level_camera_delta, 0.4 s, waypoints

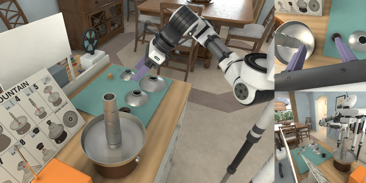R 2 345 551, -59 80 5, 10 1 100, 66. Base. Camera 654, 0 62 79, 100 0 0

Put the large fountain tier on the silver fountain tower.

R527542592502524505521 B500500500
